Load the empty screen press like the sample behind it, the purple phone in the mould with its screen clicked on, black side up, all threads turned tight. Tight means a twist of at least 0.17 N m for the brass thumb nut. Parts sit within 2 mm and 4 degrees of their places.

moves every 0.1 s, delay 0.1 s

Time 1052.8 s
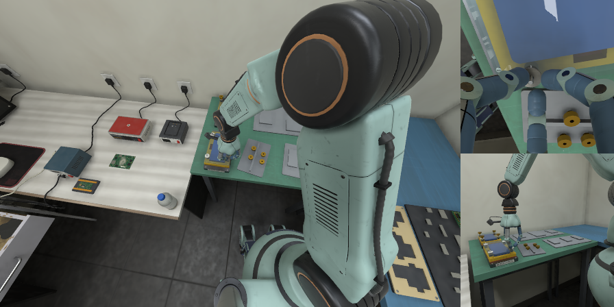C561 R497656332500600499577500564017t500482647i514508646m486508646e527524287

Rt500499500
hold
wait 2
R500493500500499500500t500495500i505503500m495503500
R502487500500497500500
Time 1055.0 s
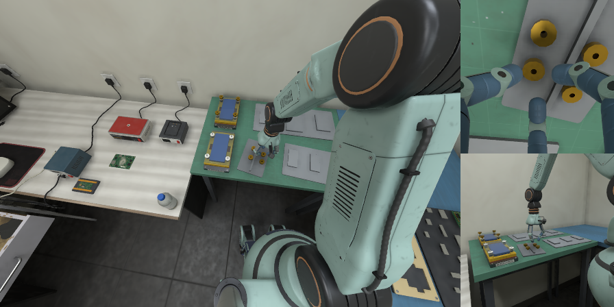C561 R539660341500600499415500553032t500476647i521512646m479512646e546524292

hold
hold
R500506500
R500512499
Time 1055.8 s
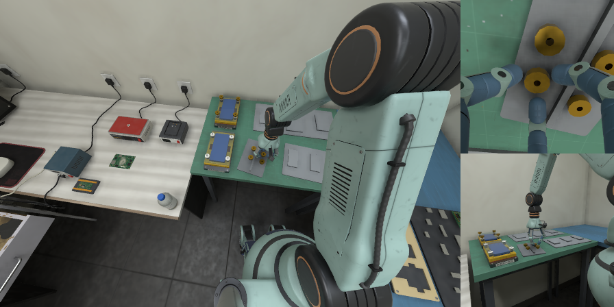C561 R540665341500600499415500553032t500476647i521512646m479512646e546527296

hold
hold
Rt500505500i496498500m504497500
hold
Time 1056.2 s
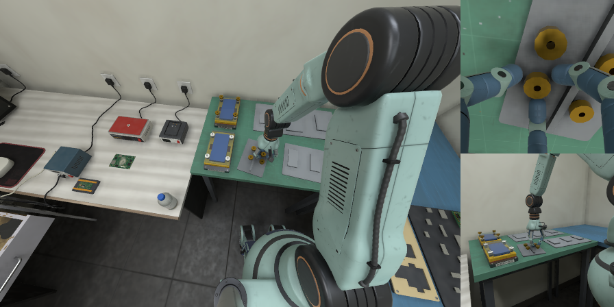C561 R540667341500600499415500553032t500476647i521512646m479512646e546528297

Rt500505500
Rt500505500i496498500m504498500
Rt500505500i496498500m504498500
Rt500500499i501500500m504498500
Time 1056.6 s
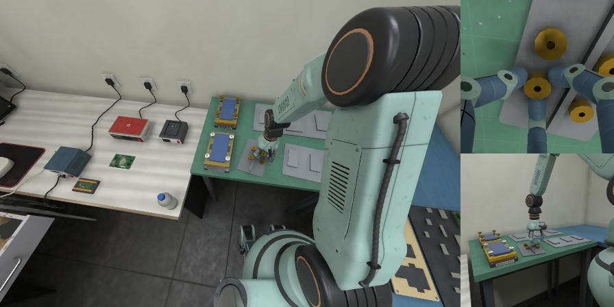C561 R540667341500600499415500553022t500482647i517510647m483510647e546528297

Rt500504498i495496497m506497497
Rt500509495i488492493m511493493
Rt500510496
Ri489494495m509494495
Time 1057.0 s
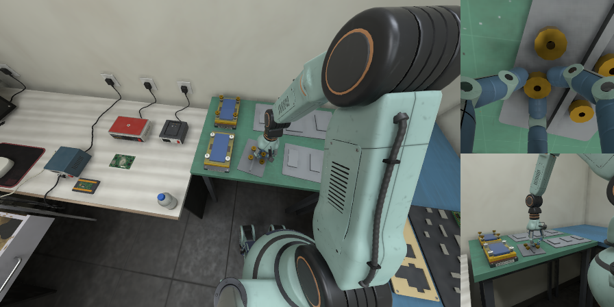C561 R540667341500600499415500553019t500482646i516509646m486509646e546528297

hold
hold
R500494500
R500487500500499500500
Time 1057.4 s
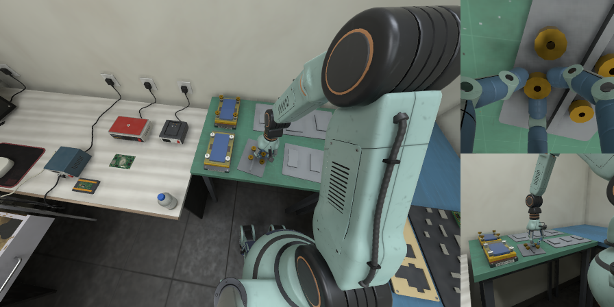C561 R540666341500600499415500553019t500483646i516509646m486509646e546528296

R498481500500496500500
R496479502500491500500
R490482506500478500500
R483486509500464500500
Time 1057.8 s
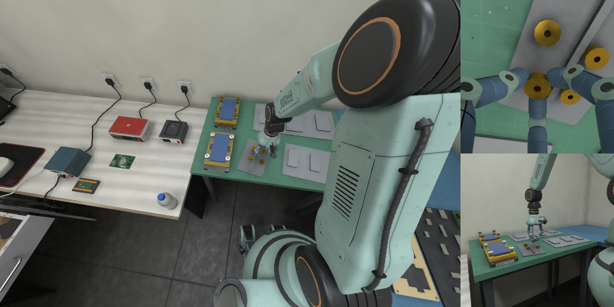C561 R539658342500600500410500544019t500483646i516509646m486509646e546524292

R477489512500455500500t500510496i489493495m509493495
R474491513500450500500t500511495i487492493m511492494
R474493513500448500500t500512494i486491492m512491493
R473493514500447500500t500513493i485491491m513490492
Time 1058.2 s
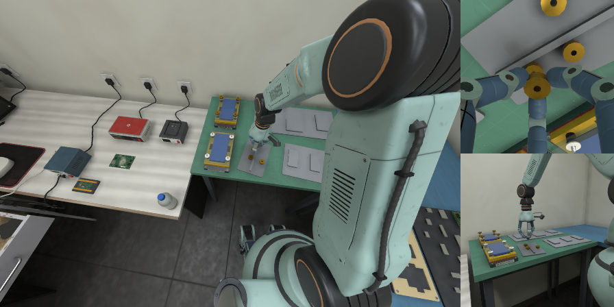C561 R527653348500600499406500466019t500483646i515509646m486508646e541525292

R473494514500448500500t500513494
R472496514500448500500i486491492
R471497515500447500500
R470497516500448501500
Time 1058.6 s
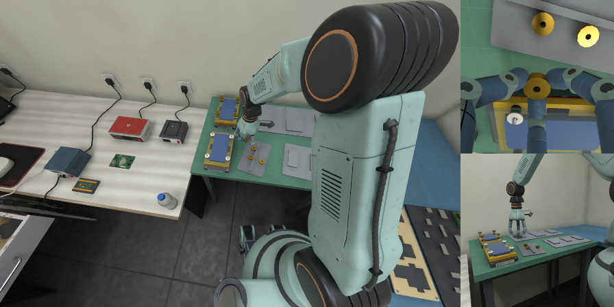C561 R516652353500600499449500414018t500483646i515509646m485508646e537527294

R470498516500451501500
R471500515500457500500
R476503512500472500500
R484506508501488501500i487490492
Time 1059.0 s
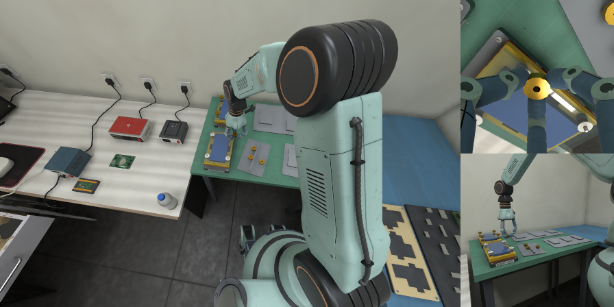C561 R503651360500600499515499401018t500483646i515509646m485508646e531532298

R492504504501496501500t500511495i490491494m511493494
Rt500509496i492492496m509494496
hold
hold
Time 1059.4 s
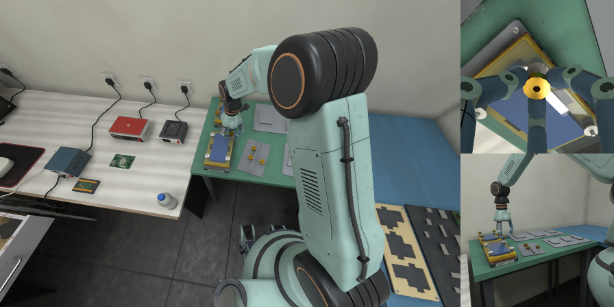C561 R500653361500600500521500402019t500483646i516509646m485508646e528535299

R500501500m508493495
R500502501
R500502501
R501502500
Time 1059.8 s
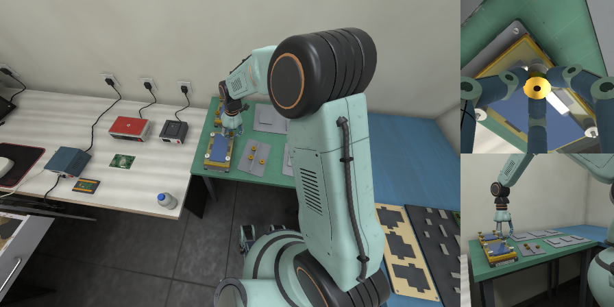C561 R500653362500600500521500402019t500482646i516509646m486508646e528535300

R501502500
R500502500
R500502500
R500502500
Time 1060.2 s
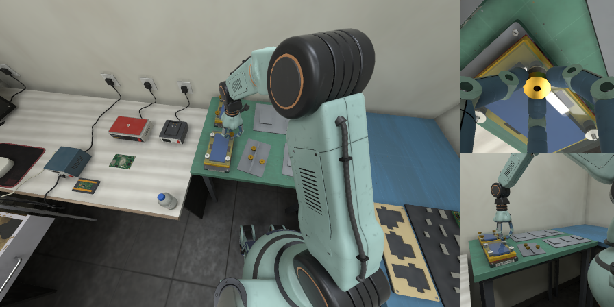C561 R501654362500600500521500402019t500482646i516509646m486508646e528535300

R500502500
R500502500
hold
hold
R500501500500515500500
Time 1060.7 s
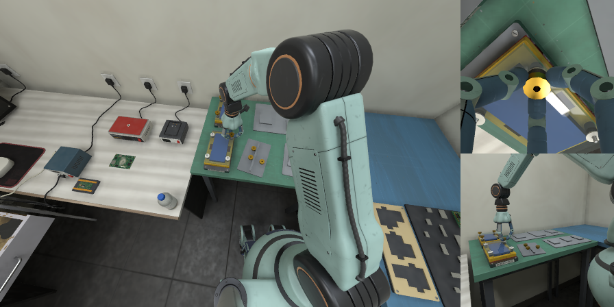C561 R501655362500600500521500402019t500482646i516509646m485508646e528536300

R500500500500531500500
R500500500500543500500t500511495i489493494m509491495
R500501500500552500500t500510496i490494495m507492496
R500501500500557500500t500511495i489493494m508492495
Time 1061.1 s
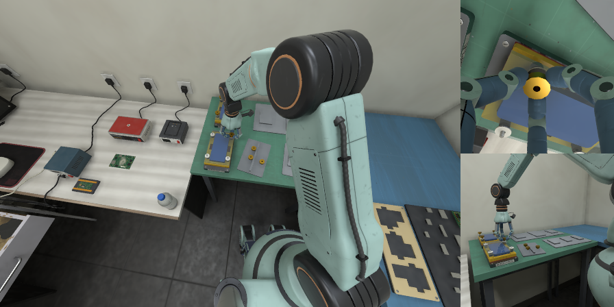C561 R501655362500600500472500404019t500482646i516508646m485508646e528535300

R500500500500558500500t500512495i488492494m510491494
R500500500500557500500t500513494i487491493m512490493
R500500500500558500500t500514493i487491492m513490492
R500501501500558501500
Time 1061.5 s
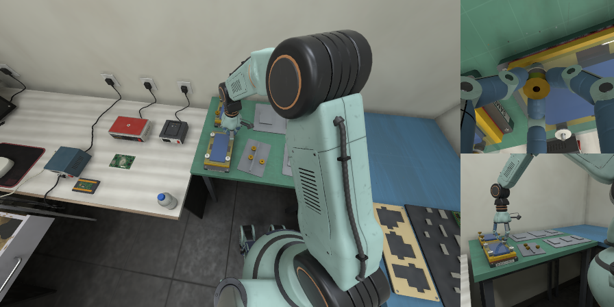C561 R501655362500600500409500459019t500482646i515509646m485508646e528536300

R500501501500558501500
R500500500500558500500
R500500500500558500500
R501500500500557500500
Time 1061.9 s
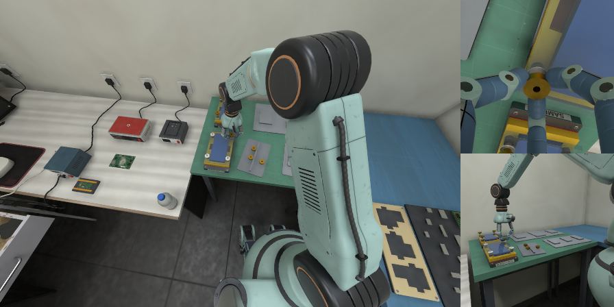C561 R500655362500600500410500544018t500483646i515509646m485508646e528536301

R501500500500557500500
R500500500500557500500
R500500500500557501500
R500500500500558501500
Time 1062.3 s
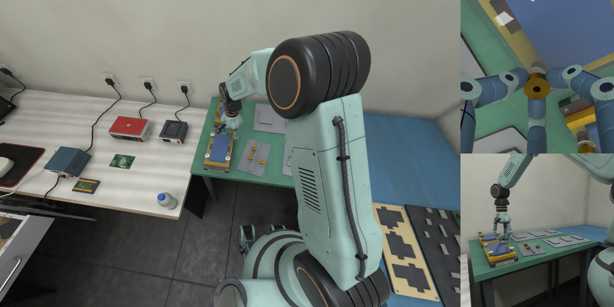C561 R501655362500600499475501597018t500483646i515509646m485508646e528536301

R500500500500558500500
R500500500500557500500
R500500499500557500500
R500500499500558500500
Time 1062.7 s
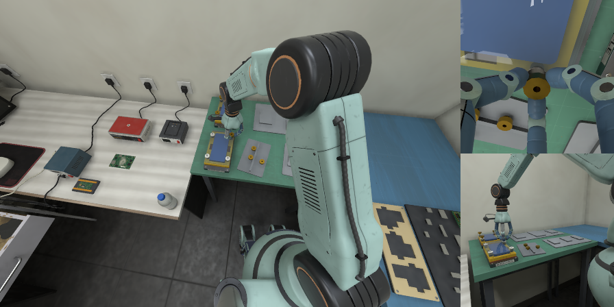C561 R501655362500600499566501575018t500483646i515509646m485508646e528536301

R500500499500557500500
R500500500500558500500
R500500500500558500500
R500500499500558500500
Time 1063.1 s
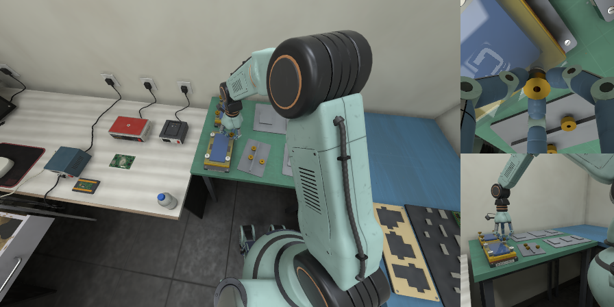C561 R501655362499600499600501509018t500483646i515509646m485508646e528536301

R500500499500558499500
R500500500500557499500
R500500500500553500500
R500500500500534500500
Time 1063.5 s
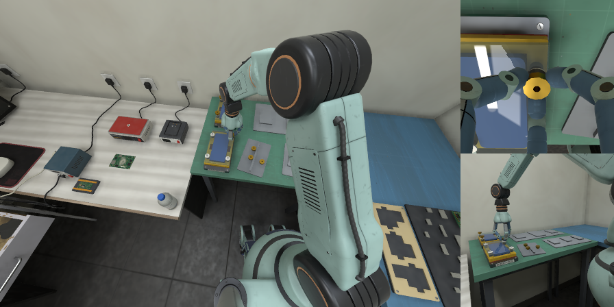C561 R501655362500600499572500430018t500483646i515509646m485508646e528536300

R500500500500512500500
Rt500512495i490492494m509490494
Rt500510496i492493496m506492496
R500500500500499500500t500507497i494495497m505494497
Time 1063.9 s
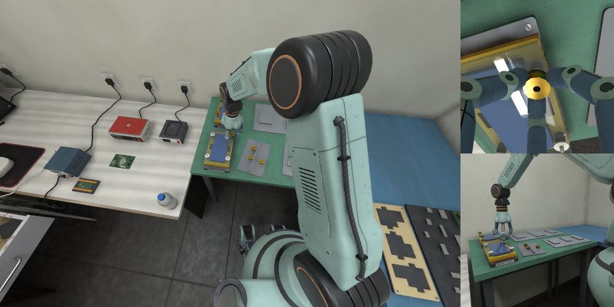C561 R501655362499600499557500418018t500482646i515509646m485508646e528536301

R500500500500493500500t500503499i498498499m502498499
R500500500500484500500t500499500i501501500m500501500
R500500500500467500500t500497500i502501500m498502500
R500500500500451500500
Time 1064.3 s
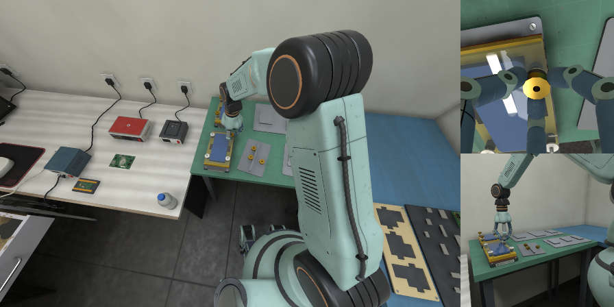C561 R501655362499600499570500429022t500481647i516510646m484508646e528536300

R500500500500444500500
R500500500500443500500
R500500500500443500500i501500500m499501500
R500500500500442500500
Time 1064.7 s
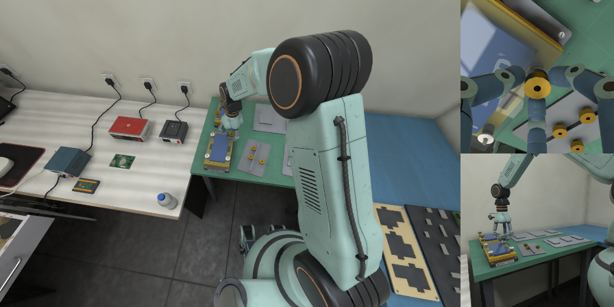C561 R501655362500600499600500505025t500479647i518510646m483510646e528536300

R500500500500443500500
R500500500500443500500t500499500
R500500500500443500500i501501500m499501500
R500500500500442500500
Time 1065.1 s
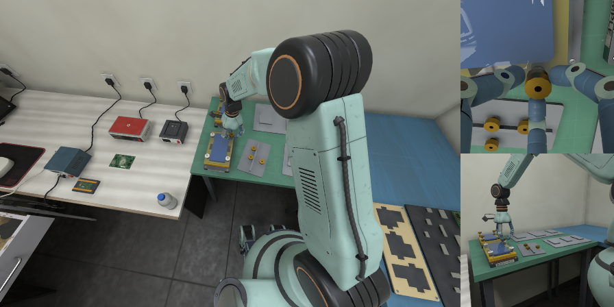C561 R501655362500600500553501585026t500478647i518510646m482510646e528536300

R500500501500442500500
R500500501500442500500
R500500500500443500500
R500500500500443500500
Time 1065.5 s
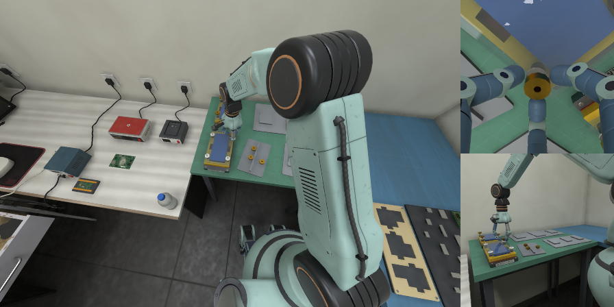C561 R501655362500600500479500598028t500478647i519511646m481511646e528536300

R500500500500443500500
R500500500500442500500
R500500500500442500500
R500500500500443499500
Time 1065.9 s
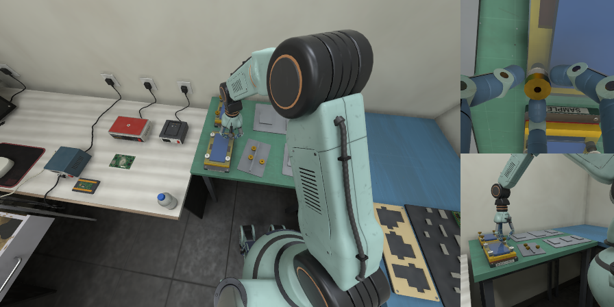C561 R501655362499600500412500547028t500478647i519511646m481511646e528536300

R500500500500443499500
R499500500500443500500
R500500500500442500500
R500500500500442500500
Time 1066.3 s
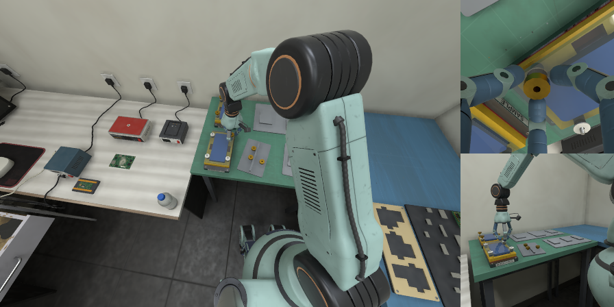C561 R501655362500600500411500454028t500478647i519511646m481511646e528536300

R500500500500442500500
R500500500500443500500
R500500500500443500500
R500500500500446500500
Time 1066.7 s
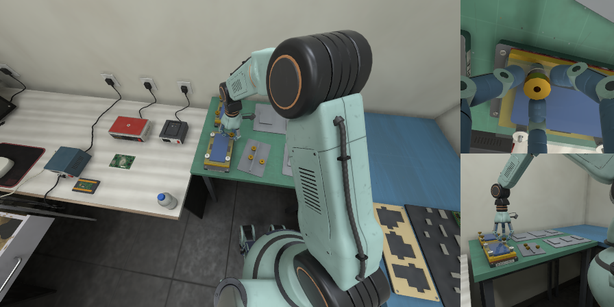C561 R501655362499600499477499403028t500478647i519511646m481511646e528536301

R500500500500458500500
R500500500500474500500t500505500i497498500m503498500
R500500499500488500500
Rt500505500i497498501
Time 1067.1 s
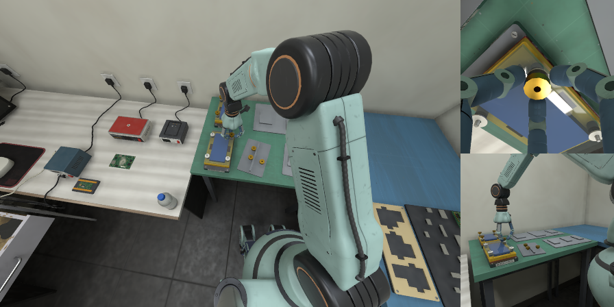C561 R501655362500600499521499402024t500481647i517510646m483510646e528536301

R500500500t500500499i496498500m503498500
Rt500500499i496498500m503498500
Rt500502499i499499499m499500500
Rt500508498i494496497m505497498
Rt500513495i488493493m511494494
R500500500500502500500t500515494i483491491m516491491
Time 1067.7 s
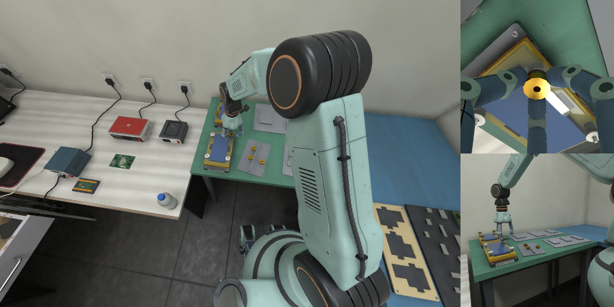C561 R501655362500600499521499402020t500482647i516509646m485509646e528536301

R500500499500514500500
R500500499500529500500t500513494
R500500499500543500500
R500500500500553500500
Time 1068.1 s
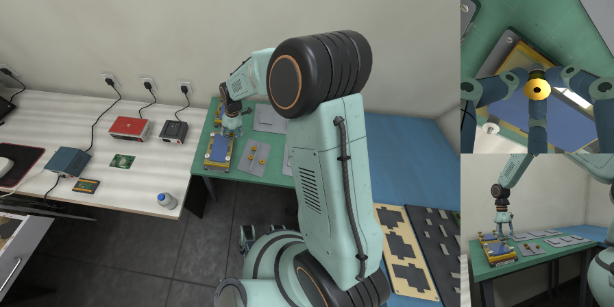C561 R501655362500600499491499400018t500483647i515507646m485509646e528536300

R500500500500557500500
R499500500500557500500
R499500500500557500500
R500500500500558500500
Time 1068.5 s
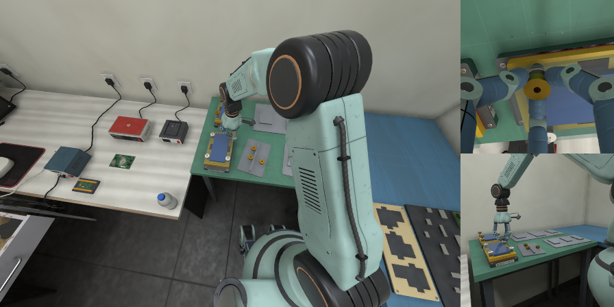C561 R501655362500600500419500441018t500483647i515507646m485509646e528536301

R500500500500558500500
R500500500500557500500i483494492m514490492
R500500500500557500500
R500500500500558500500
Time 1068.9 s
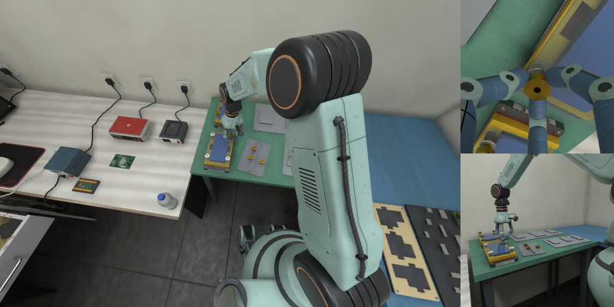C561 R501655362500600500406500534018t500483646i515508646m485509646e528536300

R500500500500558500500
R500500500500559500500
R500500500500557500500
R500500500500558500500
